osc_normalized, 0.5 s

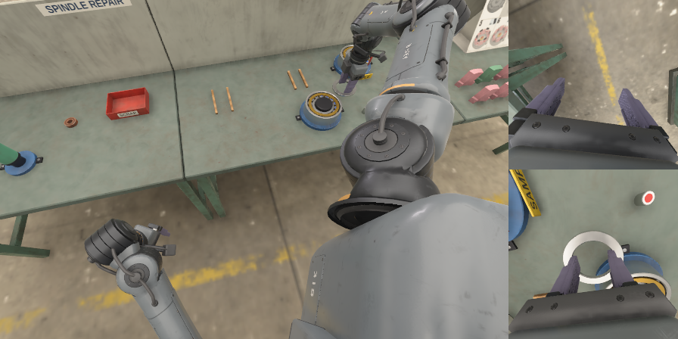R 13 -856 73, 0 0 -100, -46 89 0, 49. L 462 -35 85, 0 0 -100, 0 100 0, 94. Base. Head -73 64. Camera 178 -59 736, 12 -42 -90, -96 -29 0

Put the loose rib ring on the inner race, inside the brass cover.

[0.278, 0.479, 0.178, 0.000, 0.000, 0.000, -0.41, 0.000, 0.000, 0.000, 0.000, 0.000, 0.000, -1.00, 0.000, 0.000, 0.000, 0.000, 0.000]
